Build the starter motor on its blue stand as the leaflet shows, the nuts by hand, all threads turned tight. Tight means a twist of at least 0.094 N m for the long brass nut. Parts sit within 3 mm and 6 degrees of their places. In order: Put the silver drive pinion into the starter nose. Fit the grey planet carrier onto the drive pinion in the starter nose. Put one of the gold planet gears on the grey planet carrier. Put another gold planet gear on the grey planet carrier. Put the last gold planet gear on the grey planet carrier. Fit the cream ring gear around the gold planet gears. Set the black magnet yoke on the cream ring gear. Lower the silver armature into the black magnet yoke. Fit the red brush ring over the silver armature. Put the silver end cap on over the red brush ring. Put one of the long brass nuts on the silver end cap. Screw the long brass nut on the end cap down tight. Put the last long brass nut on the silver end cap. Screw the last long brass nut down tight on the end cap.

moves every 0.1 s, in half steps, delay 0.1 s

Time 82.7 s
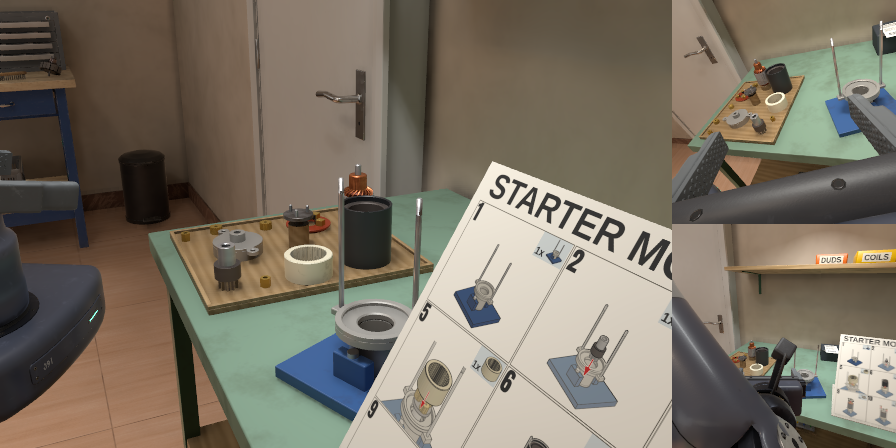C521 R442538371565524572574503433110e393468390

hold
R503496506500498502500
R507492515499498506500
R517486531495496510500
R524478548491492517500
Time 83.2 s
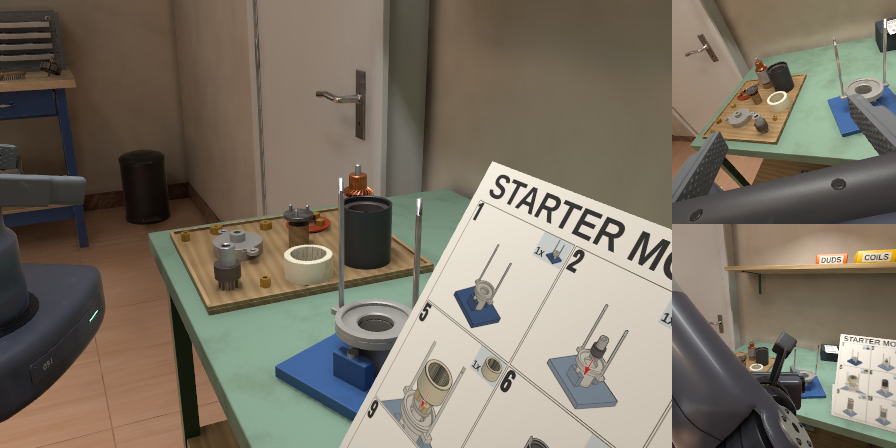C521 R444536374563528573575505434110e393466395

R533470561490488521500
R538462571488488523500
R541460577484488521500
R543458579484490519500
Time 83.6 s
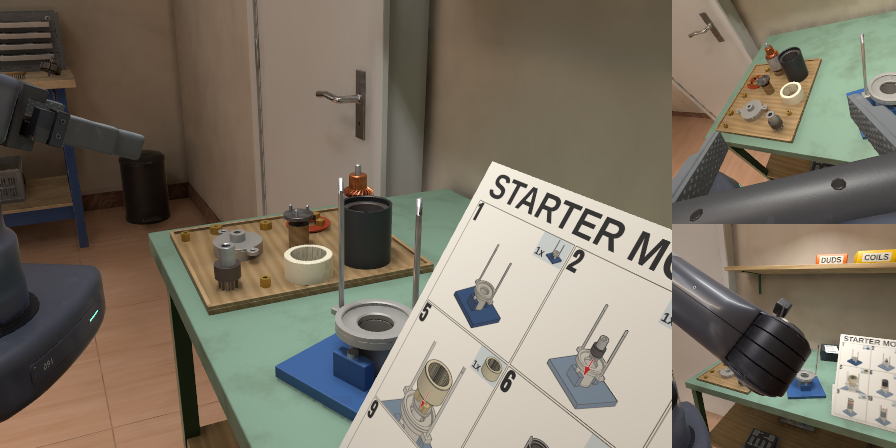C521 R452529389550544574579512440110e391463412

R543458577483492517500
R545456576483494516500
R545458576483496512500
R545458576485496509500
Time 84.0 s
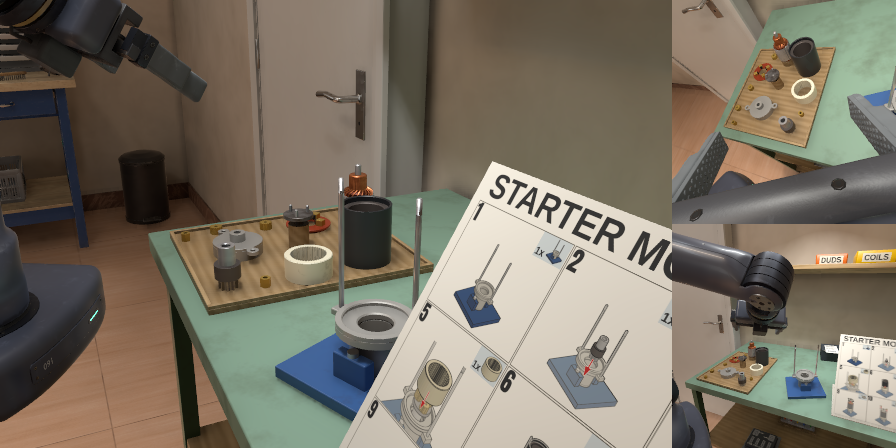C521 R460521404541558571580514442110e386463423

R547456574485500507500
R549456574484502505500
R549454576486504501500
R549456574490508499500
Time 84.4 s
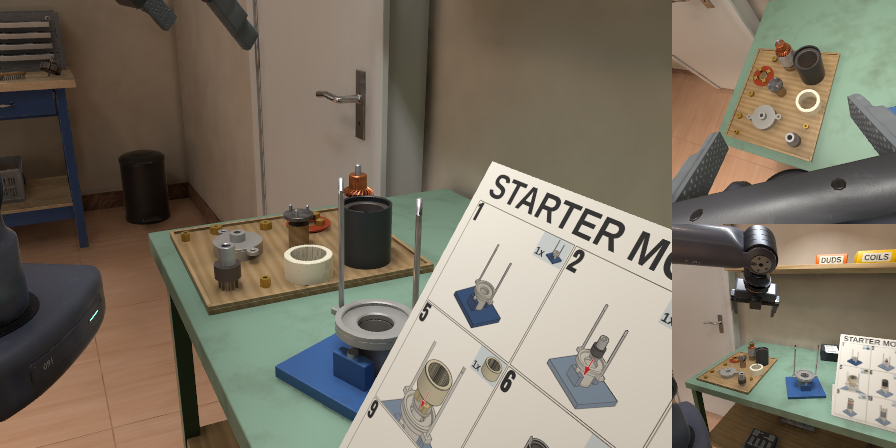C521 R471511423538569562580510440110e376464426

R549454574490510497500
R551454574492512495500
R548458568493512493500
R543464560495510492500
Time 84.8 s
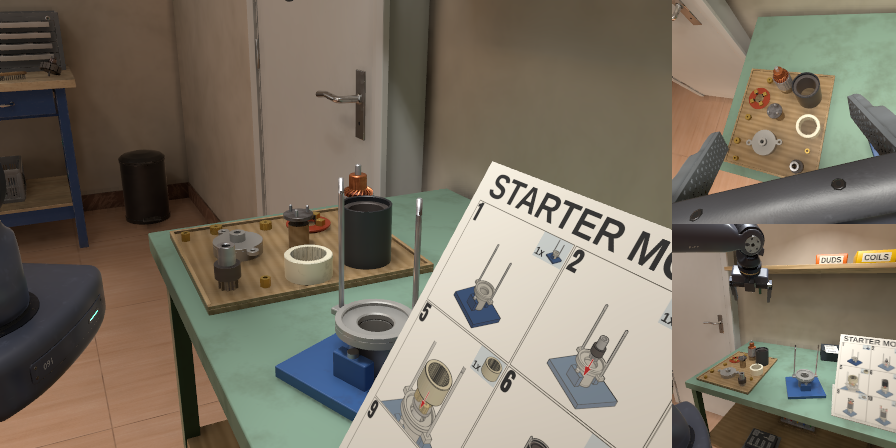C521 R480502437544572555575504434110e373464424

R534470547497510494500
R523480530500508496500
R511490515
hold
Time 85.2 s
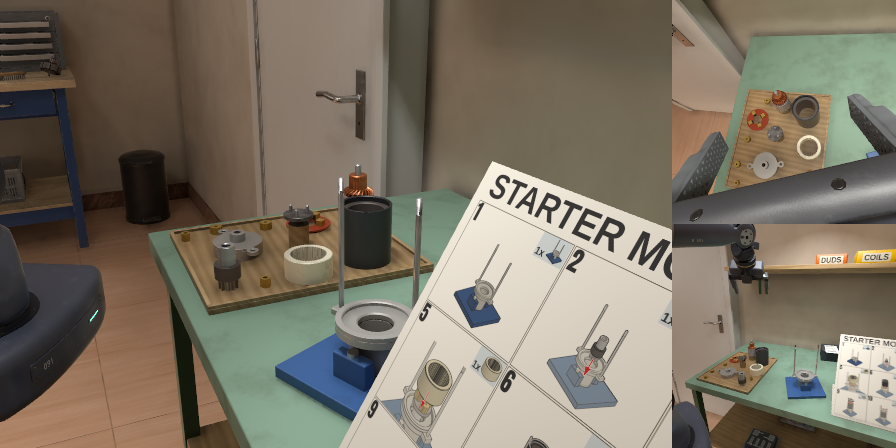C521 R487497446549571550571500430110e374464420

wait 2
R500498498
R500500498
R500510498e500512500
R500528498e500528500
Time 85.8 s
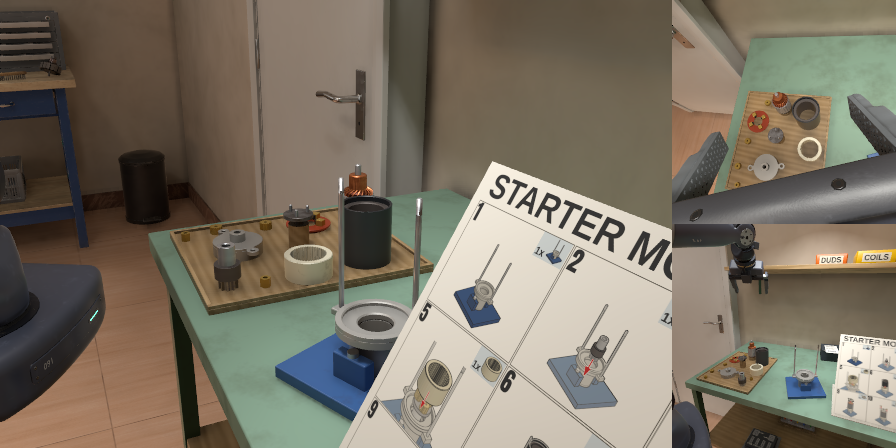C521 R487497446550571550571500430110e374464420

R500542500e500540500
R500550500e498542500
R500548498e498542500
R500544498e500542500
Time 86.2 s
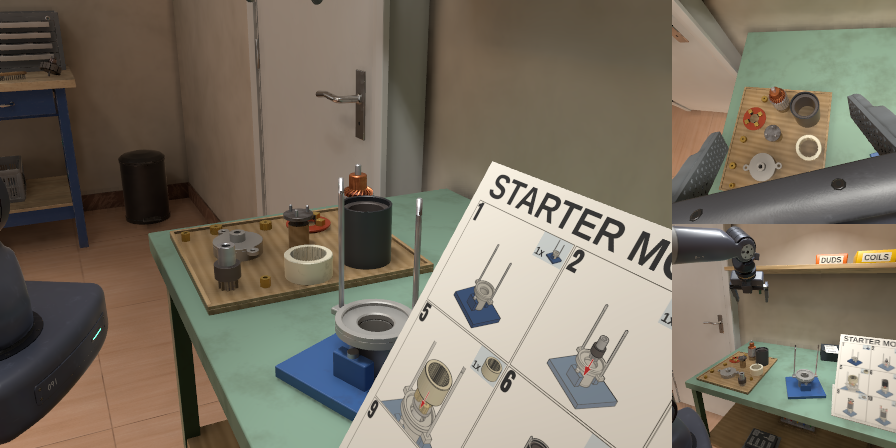C521 R487507446550571550571500430110e374471420

R500536498e500542500
R500520500e500534500
hold
hold
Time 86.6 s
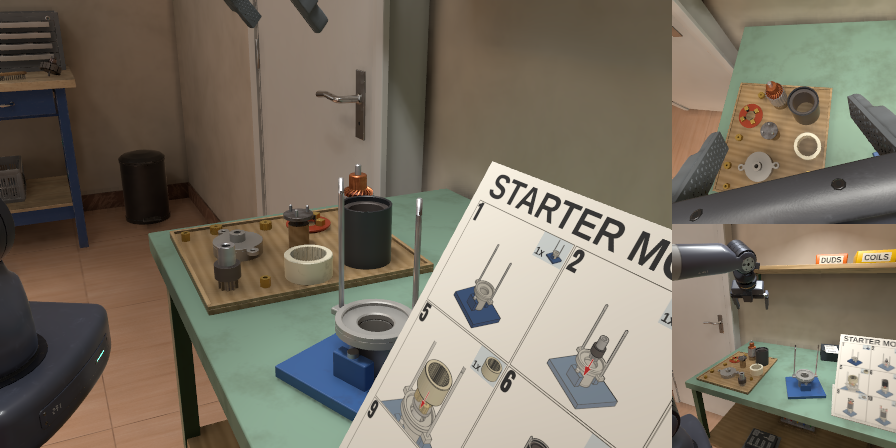C521 R487513446550571550571500430110e374480420

hold
hold
R498502498500500500497
R496510496
R492524495500498500500
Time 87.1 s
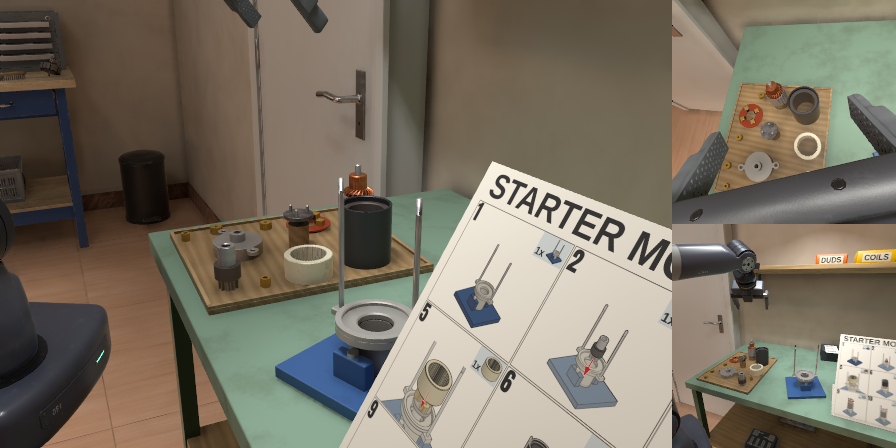C521 R487513446550571550571500430110e374480420

R483544493498496500500
R475562492498496502500
R467580489496494502479
R463592487496492502468
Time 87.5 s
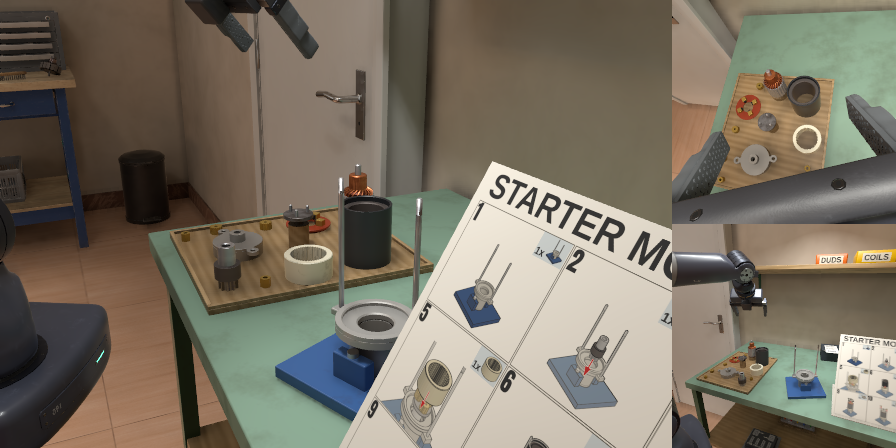C521 R483522445548571551573500431107e372480421

R463596487496494502500
R463596487496494502474
R463596487496492502500
R463598487498492504480
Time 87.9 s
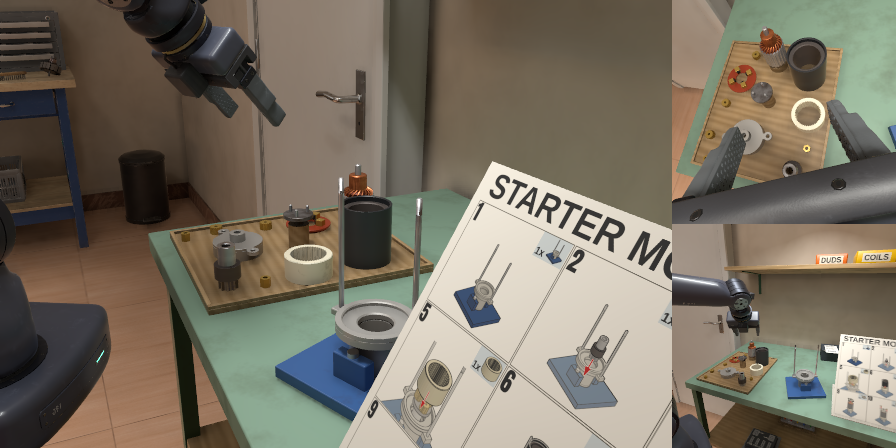C521 R474545442544574551577499436067e368481422

R463596487498494504500
R465594487496494502488
R467584489496494502500
R471572490498494502497
